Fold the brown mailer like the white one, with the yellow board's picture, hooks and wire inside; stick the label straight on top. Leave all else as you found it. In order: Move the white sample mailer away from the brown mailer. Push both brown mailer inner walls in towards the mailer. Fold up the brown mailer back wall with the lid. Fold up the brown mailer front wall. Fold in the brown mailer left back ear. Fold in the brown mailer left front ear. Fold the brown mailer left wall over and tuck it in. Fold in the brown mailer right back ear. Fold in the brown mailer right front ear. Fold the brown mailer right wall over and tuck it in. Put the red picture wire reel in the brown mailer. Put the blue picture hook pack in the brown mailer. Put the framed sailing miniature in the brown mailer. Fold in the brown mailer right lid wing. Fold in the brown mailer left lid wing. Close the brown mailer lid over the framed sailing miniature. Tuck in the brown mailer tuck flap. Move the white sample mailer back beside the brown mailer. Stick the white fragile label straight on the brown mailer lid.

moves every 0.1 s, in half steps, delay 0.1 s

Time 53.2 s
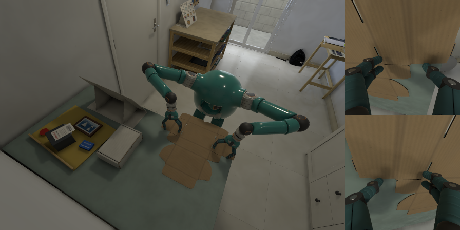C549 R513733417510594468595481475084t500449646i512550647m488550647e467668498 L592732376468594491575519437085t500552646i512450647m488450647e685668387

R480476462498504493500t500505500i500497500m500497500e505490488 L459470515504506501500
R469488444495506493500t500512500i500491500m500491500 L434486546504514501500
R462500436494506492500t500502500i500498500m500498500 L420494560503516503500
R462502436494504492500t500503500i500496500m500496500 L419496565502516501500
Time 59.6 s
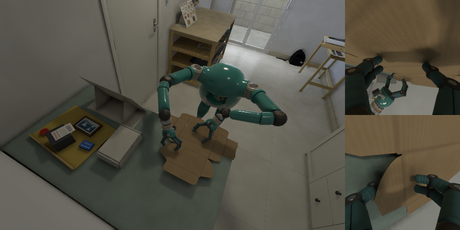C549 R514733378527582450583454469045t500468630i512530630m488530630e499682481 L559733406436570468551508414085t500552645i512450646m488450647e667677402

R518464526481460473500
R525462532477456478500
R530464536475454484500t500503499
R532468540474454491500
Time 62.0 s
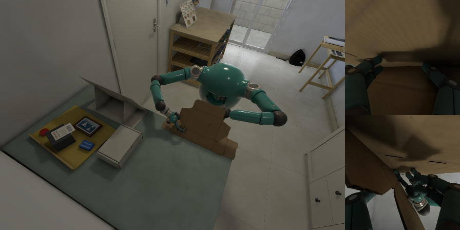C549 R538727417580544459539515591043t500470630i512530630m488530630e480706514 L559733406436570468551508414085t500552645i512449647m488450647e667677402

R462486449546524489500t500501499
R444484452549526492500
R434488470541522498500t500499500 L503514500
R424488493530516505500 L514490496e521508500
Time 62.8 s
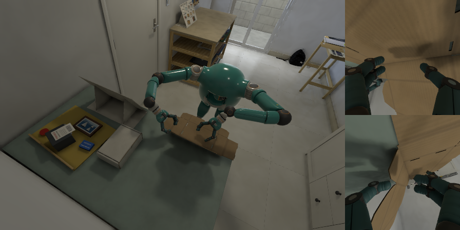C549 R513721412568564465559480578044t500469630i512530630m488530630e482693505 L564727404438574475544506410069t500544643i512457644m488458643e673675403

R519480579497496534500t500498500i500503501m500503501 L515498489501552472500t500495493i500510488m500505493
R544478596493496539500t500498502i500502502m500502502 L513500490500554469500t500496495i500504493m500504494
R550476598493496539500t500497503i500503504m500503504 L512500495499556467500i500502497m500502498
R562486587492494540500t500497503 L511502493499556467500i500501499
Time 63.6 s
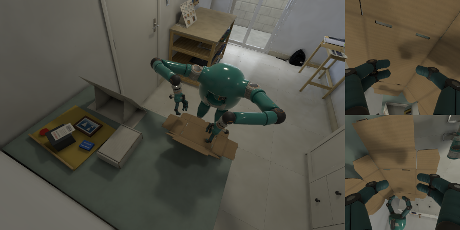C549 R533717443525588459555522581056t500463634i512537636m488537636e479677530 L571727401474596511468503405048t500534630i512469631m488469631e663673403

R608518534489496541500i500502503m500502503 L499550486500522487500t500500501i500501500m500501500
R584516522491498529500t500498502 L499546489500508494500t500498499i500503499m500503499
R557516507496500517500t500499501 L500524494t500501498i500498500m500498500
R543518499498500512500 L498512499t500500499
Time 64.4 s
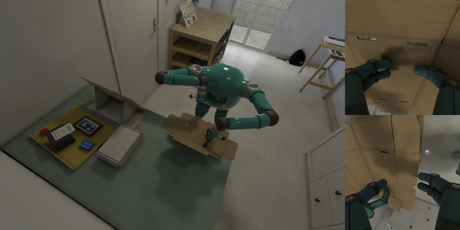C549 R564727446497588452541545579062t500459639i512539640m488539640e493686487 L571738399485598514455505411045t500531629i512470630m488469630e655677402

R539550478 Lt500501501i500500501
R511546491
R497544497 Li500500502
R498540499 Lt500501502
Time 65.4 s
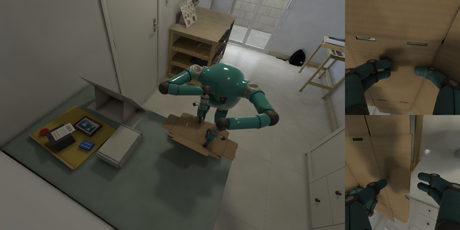C549 R569740444497588452541545579062t500459639i512539640m488539640e497696481 L571738399484598513455505411045t500531629i512470630m488469630e654677403

R498500496 Li500499504
Lt500502503
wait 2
R492500485 L500520500i500498503
R485498474500502500500 L500522500
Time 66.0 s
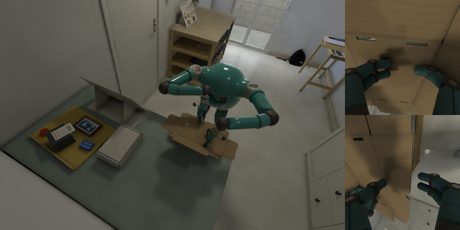C549 R569739443497588452541545579062t500459639i512539640m488539640e497696481 L571738399484598513455505411045t500531630i512470631m488469630e654677403

R483496470
R483494470503502497500t500499502i500502503m500502503
R487476476520500486500e490480515 Li500498503
R489458482538500474500t500497504i500503505m500503505
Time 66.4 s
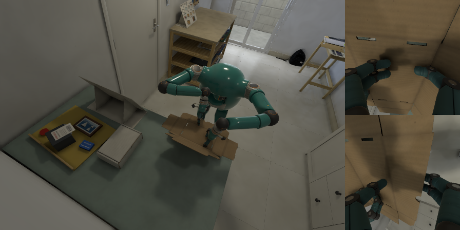C549 R566738438497588452542544579063t500459640i512540640m488540640e495695483 L571738399484598513455505411045t500531630i512470630m488469630e654677403

R488452480540498471500t500497504i500502504m500502504 Lt500503502i500497503
R485460474535498472500t500497504i500503504m500500504
R483468470531500473500t500497502i500503502m500500503
R480476468528500477500t500495501i500505502m500501502
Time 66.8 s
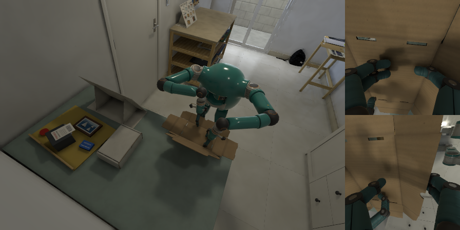C549 R563730434515596477547514587074t500455644i512544646m488548646e493692486 L571738399484598513455505411045t500531629i512470630m488469630e654677403

R480484465524500478500i500505501m500500501
R479492463520500480500t500495500i500506500m500501500
R477498462516500485500t500496500i500505500 Lt500503502i500496503
R477502459515502489500t500495500i500507500m500501500
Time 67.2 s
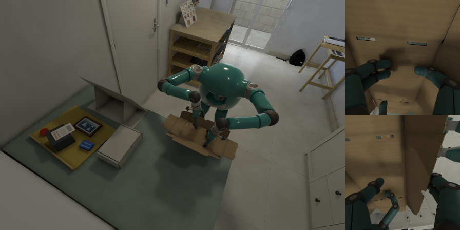C549 R560727428531595494547490588085t500450645i512551647m488553648e495693484 L571738399484598513455505411045t500531629i512470630m488469630e654677403

R478504458512502492500t500496500i500505500 L503522500
R480508462511500493500t500495500i500505499m500500501
R488514480m500498500
R498520499499500502500t500496500i500503499m500498500
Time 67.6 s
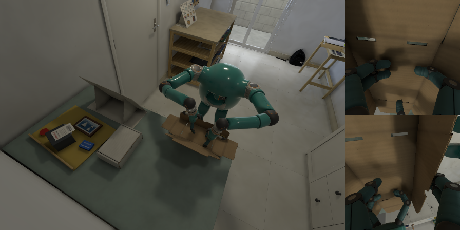C549 R556727420538592503545478586098t500444645i512560646m488560647e498695480 L571738399484598513455505411045t500532629i512470630m488469630e654677403

R504524511495502506500i500501500 Li500495504
R505526512495502506500m500496500
R503534505i500498501
R500538500i500497501m500496501
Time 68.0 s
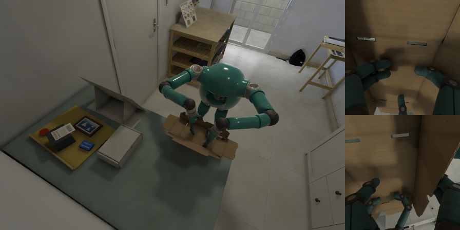C549 R556730422536593500546481587102t500441645i512562646m488560646e497696482 L571738399484598513455505411045t500532629i512470630m488469630e654677403

R498528499i500496501m500496501 Li500494504
Ri500496501 L503514500t500503503
Ri500496501 L510476495
Rt500498501i500496501m500497501 L523436491503502503500
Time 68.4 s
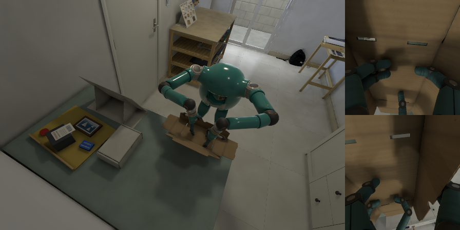C549 R557732422536593498547484587100t500442645i512561646m488558646e496697483 L571738399484598513455505411045t500532630i512470630m488469630e654677403

Ri500496501 L554426480507498516500t500499500i500499500
Ri500496501 L586448471514496527500t500498498i500504497
Rt500497500i500496500 L605468463518494534500t500498498
L602476461517494536500
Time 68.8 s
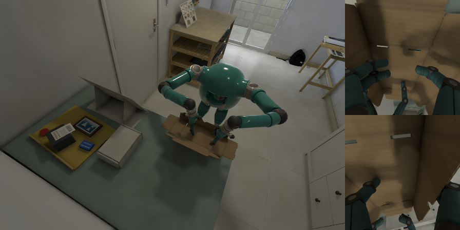C549 R557732422535594497547485587098t500442646i512558647m488557647e496697483 L582725395474595518455505411048t500533631i512466633m488469630e670674403

Rt500496499 L582492447517496533500t500499499
Rt500496500 L558508429515496529500
Rm500499500 L527530410513496524500
Rt500497500i500500501 L498544401509496521500e467536483
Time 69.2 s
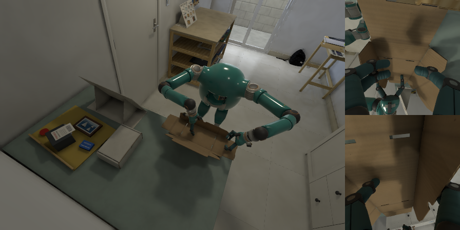C549 R557732422535594497547485587098t500441645i512556646m488557647e496697483 L599723384452583528458505410046t500532629i512469631m488469630e691680407

Rt500497500 L473558409507498514500
L462562428505498510500
Ri500499500 L471544460
Rm500500501 L487516484
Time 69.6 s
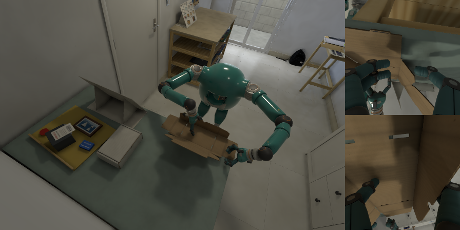C549 R557732422535594497547485587100t500440645i512558647m488557647e496697483 L596733366442575532458506409046t500531629i512469631m488469630e681689403

hold
L498502499500500500500
Rm500499500
Rt500500501
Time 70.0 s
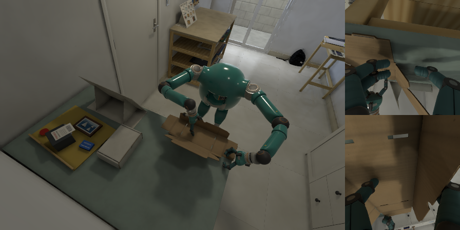C549 R557732422535594497547485587102t500439645i512558647m488559647e496697483 L594735364441574532459506409046t500531629i512469631m488469630e678690402

Rt500501501
R499522502
Rt500502501
Rm500499500 L497502497
Rt500503501
Ri500500501 L497502497
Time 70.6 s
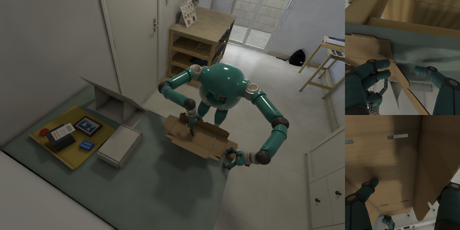C549 R557732422535594497547485587102t500439645i512558646m488558647e496697483 L594735364441574532459506409046t500531629i512469631m488469630e678690402

Rt500504501
Rm500499500
R499520502511500496500 L489500504
R498518499519500493500t500505500m500498500 L470500514
R497514497523498491500t500508501i500495501m500495501 L455498522
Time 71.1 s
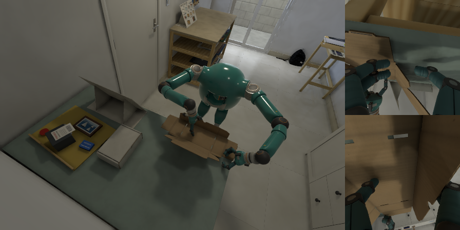C549 R556732421537593499547482587102t500439645i512559647m488558647e497697482 L591735366441574532459506409046t500531629i512469631m488469630e677690402

R498514499525498490500t500510501i500493501m500494501 L452498525
R499516502523500491500i500494501 L466488531503496500500
Rt500508501i500497500 L488472539508490497500
Rt500506501m500499500 L501460545514482493500
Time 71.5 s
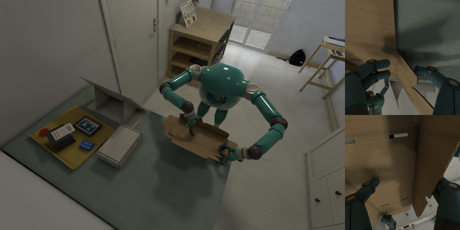C549 R556731420541591507546473585096t500441645i512555648m488554647e498697480 L584733372441574532460507408046t500531629i512469631m488469630e675690402

Rt500504501i500500499 L498458548519474487500
Rt500503501i500501500m500501500 L483462548524466481500
Ri500502500 L465466544528458477500
Rt500503501m500501500 L453476536530452471500e466460500
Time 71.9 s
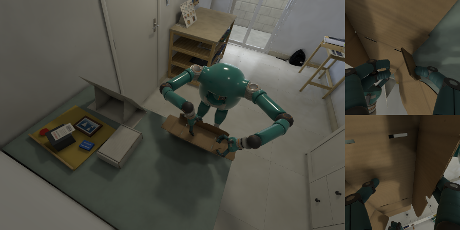C549 R556731420541591507546473585098t500441645i512556647m488555647e499697480 L582724382443576530483524405046t500532630i512469631m488469630e681683403

L443484527533446468500e446456499
Rt500502501 L438492518533440465500e435462499
R500522506 L435502508531436463500e421466501
L437512496528434464500e414474503
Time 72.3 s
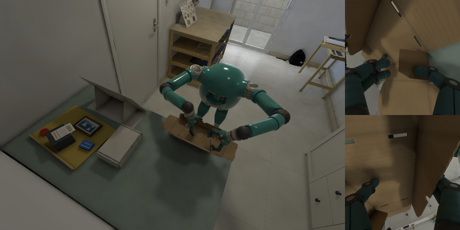C549 R556731421541591507546473585099t500440645i512557647m488556647e499697480 L571721387451583526530544415046t500532629i512469631m488469630e670675403

L438518486524436465500
L452518485516450472500
Ri500501500 L477512491507474485500
L505492494497506503500
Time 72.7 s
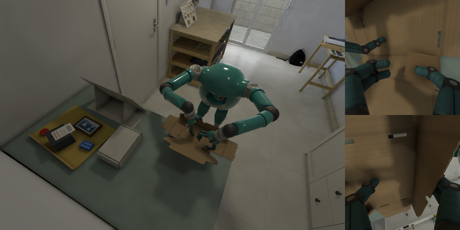C549 R556731421541591507545473585100t500440645i512558647m488556647e499697480 L560724386461590521569543442046t500532629i512469631m488469630e652670404

L531466495489534519500
L545444491484550528500
Ri500499500 L547430482480554530500
L554442496484532518500
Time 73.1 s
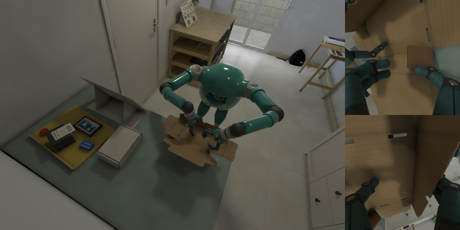C549 R556731421541591507546473585101t500440645i512559647m488557647e499697480 L566716384454586524546545424046t500531629i512469631m488469630e659670404

L568472529494494495500
L580496555501466480500
L585506564504458474500
L585510564504458474500
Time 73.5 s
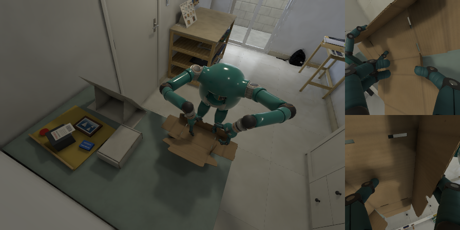C549 R556731421541591507546473585101t500440645i512558647m488557647e499697480 L582710391457589517553540425046t500531629i512469631m488469630e675666406

L582510564504460474500
L582512564505460475500e559478532
L582516564507460477500e555484531
L576532559511472483500e559504527
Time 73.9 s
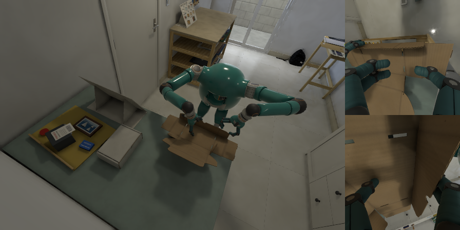C549 R556731421541591507545473585101t500440645i512558647m488557647e499697480 L600712405469595507579529446046t500531629i512469631m488469630e690660413

L568556550520490498500e570528526
L548566530520500507500
L520558507
L499550492
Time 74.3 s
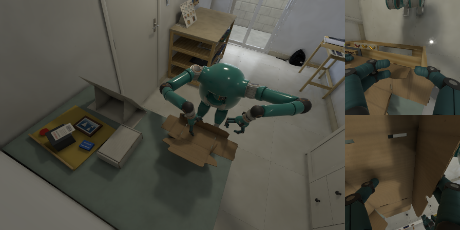C549 R556731421541591507546473585101t500439645i512558647m488557647e499697480 L613723414470594515583534456046t500531629i512469631m488469630e704664419

L495548485
L492536472
L489516454
L483502443502500501500
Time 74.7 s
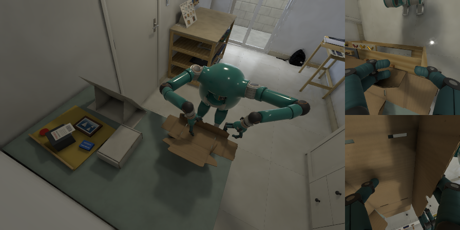C549 R556731421541591507546473585101t500440645i512558647m488557647e499697480 L612732408470594516583534456046t500531629i512469631m488469630e702667416

L473498443502500504500
L458498454
L445498469500500503500e449494477
L438496484498500499500m500500501e437486478
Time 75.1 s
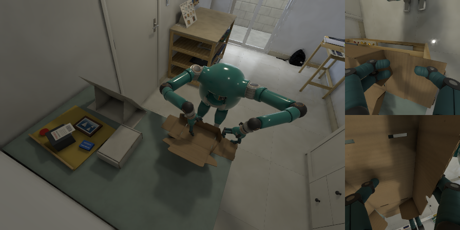C549 R556731421541591507546473585100t500440645i512558647m488556647e499697480 L605732399468593517582536456045t500531629i512469631m488470630e696668413

L435496499495500488500
L439494519490500478500
L446494535487498476500
L463496534488498480500
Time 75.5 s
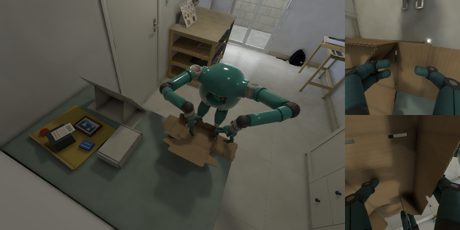C549 R556731421541591507545473585101t500440645i512558647m488557647e499697480 L592730401478597512585525454045t500531629i512470631m488469631e681664408

L484500518
Lm500500499
hold
hold
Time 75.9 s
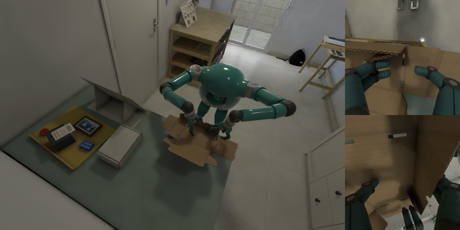C549 R556731421541591507546473585101t500440645i512558647m488557647e499697480 L590730404484598508587518454045t500531629i512469631m488470631e672661408

L496460486505500507500t500504504i500491508m500492508
L501424474508500515500t500509512i500485516m500489515
L533424470510498522500t500514515i500487515
L570450470512494526500i500494508m500496507
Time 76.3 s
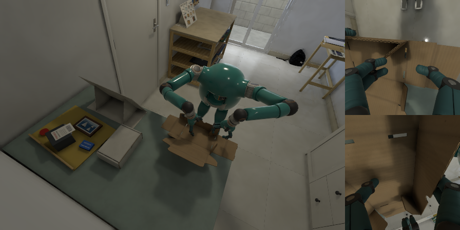C549 R556731421541591507545473585101t500440645i512558647m488557647e499697480 L590720401477597512586526455062t500538638i512457643m488460641e675660409

L594476470514492530500i500499502m500496503
L605496469515492534500
L610506470517490536500
L610512470516490537500
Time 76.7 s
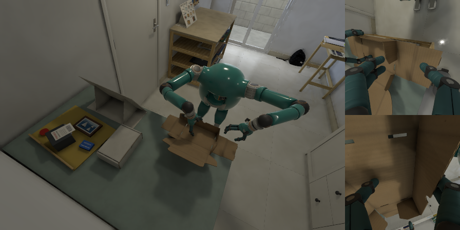C549 R556731421541591507546473585101t500440645i512558647m488557647e499697480 L610715395454587520579550464075t500547646i512454647m488455646e700666416

L603532472516488540500
L596552474518488547500
L589568476518486550500
L578578477517488551500
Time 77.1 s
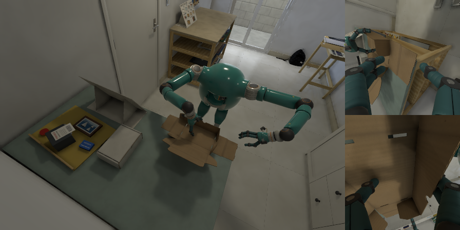C549 R556731421541591507546473585101t500440645i512558647m488557647e499697480 L631722390428564525561576479075t500546645i512454647m488455646e721674430

L546594484516492553500
L513602490512496550500
L495590496507498532500e460532445
L490568497503500515500e465524457
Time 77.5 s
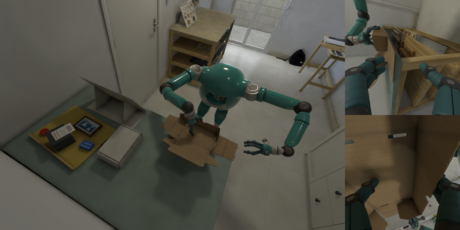C549 R556731421541591507545473585101t500440645i512558647m488557647e499697480 L639742387409532526531595492075t500546645i512454647m488455646e721679428

L488554498501500508500e472522468
L487552502500500506500
L471532509500500503500
L453508515
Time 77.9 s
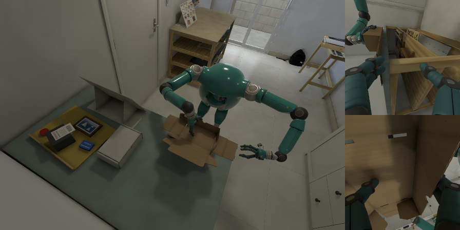C549 R556731421541591507546473585101t500440645i512558647m488557647e499697480 L637753387407526526525597493075t500546645i512454647m488455646e715685421

L445498521
L449492520
L466474513
L482452506500500503500
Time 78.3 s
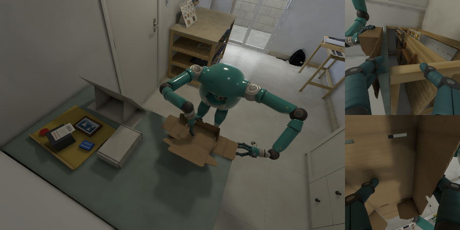C549 R556731421541591507545473585101t500440645i512558647m488557647e499697480 L626752392407526526525597493075t500546645i512454647m488455646e713685419

L490442502502500504500
L489442504502500504500
L484442507502500507500
L479446509503500508500
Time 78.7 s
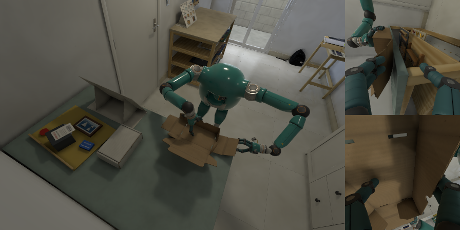C549 R556731421541591507545473585101t500440645i512558647m488557647e499697480 L624740393406523526522597494074t500546645i512455647m488455646e717681423

L472448511503500508500
L467452514502500507500i500498499
L463454516
L466460515
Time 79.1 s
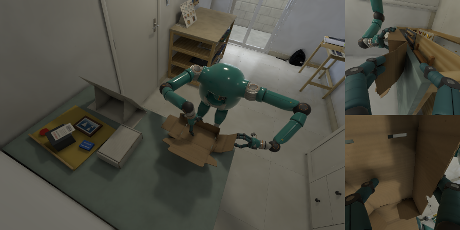C549 R556731421541591507545473585102t500439645i512559647m488557647e499697480 L617727397405517526517598495074t500546645i512457646m488455646e719679426

L478476510i500496500
L492492503
Li500496500
hold
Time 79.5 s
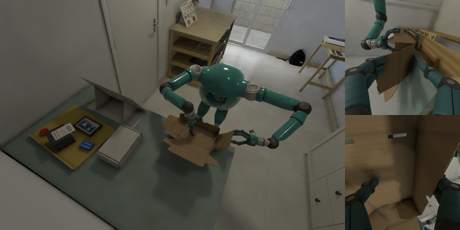C549 R556731421541591507545473585102t500439645i512559647m488557647e499697480 L614724398405517526517598495074t500546645i512456646m488455646e719678426

L495502496496502502500t500503500i500494500m500498500
L486498485477510509500e478498479
L475494474457518516500t500503500i500493500m500497500
L469492468448522521500t500503500i500493500m500496500
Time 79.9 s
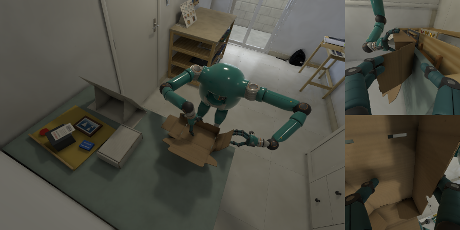C549 R556731421541591507546473585102t500439645i512559647m488557647e499697480 L612723396406516529511598483079t500549645i512452646m488453646e717678424

L468494470446522523500t500503500i500493500m500496500
L468492470444522523500t500504500i500494500m500496500
L468494467448522521500i500495500m500496500
L460498461469520515500i500501500
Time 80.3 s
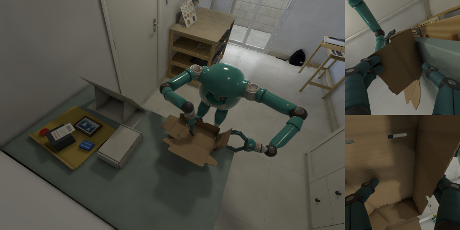C549 R556731421541591507546473585102t500439645i512559647m488557647e499697480 L605721389410514541486580442090t500553645i512444646m488449646e705681414

L452500451488518508500t500502500m500497500
L446500446497516503500m500497500e408522453
L445500445500516503500t500502500e399526458
L446500446502516504500m500498500e391532465
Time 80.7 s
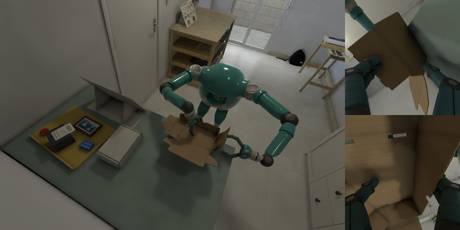C549 R556731421541591507546473585102t500439645i512559647m488557647e499697480 L596721380415512550476576440092t500554645i512445646m488445646e692685407

L448504450502514504500t500503500i500498500m500497500e387540472
L452502467500512506500m500497501e404540484
L455502485499510507500t500503500i500497501m500497501
L460502497498508512500t500504500i500496500m500497500
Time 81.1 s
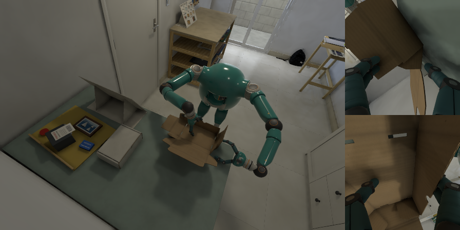C549 R556731421541591507545473585101t500440645i512559647m488557647e499697480 L586721373420509560466575443098t500557646i512444646m488441647e669693401

L462502504498508514500i500497500m500498500
L465502510497506513500t500504500i500496500m500497500
L470500517492504512500i500497500
L486494525484498513500
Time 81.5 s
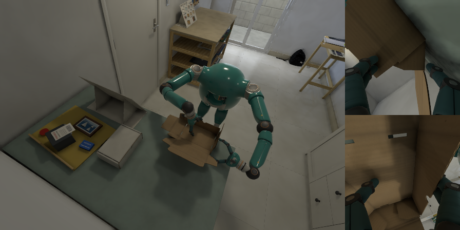C549 R556731421541591507545473585101t500440645i512559647m488557647e499697480 L577721375423502564454568443107t500562646i512439647m488436646e657700401

L504488535480492512500
L513484540475490510500m500501500
L511488536479494506500m500502500
L508494525486498501500
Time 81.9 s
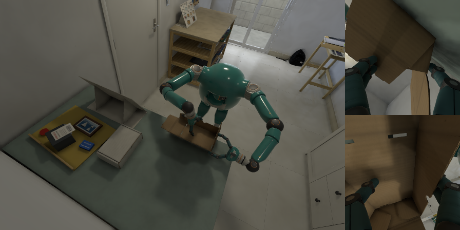C549 R556731421541591507546473585101t500440645i512559647m488557647e499697480 L579718382420505560453556432110t500564645i512439646m488436647e670693401

L504498517490500499500m500502500
L503498515490500499500t500498500
L503498515488500498500t500497500
L503498515490500497500
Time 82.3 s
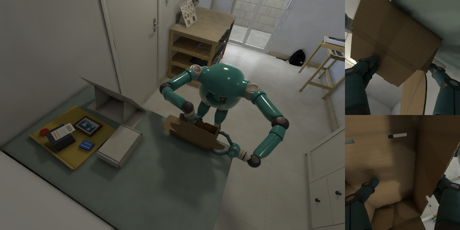C549 R556731421541591507546473585101t500440645i512559647m488557647e499697480 L580717386420510559453550427109t500564645i512438646m488438646e677689402

L502500510494500498500t500496501
Li500501501
hold
Lt500496501
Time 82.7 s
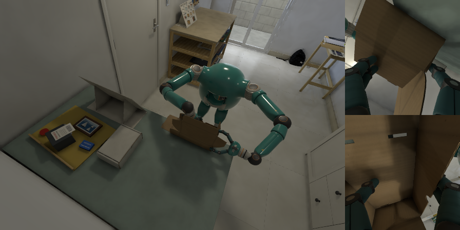C549 R556731421541591507545473585101t500440645i512559647m488557647e499697480 L581717387420513558453548425108t500564645i512438647m488439646e680687403

L497502503
L495502512498496493500t500496501
L492502522496490486500i500502500
L489504522489490482500t500496501
L487506518482492482500e512456510
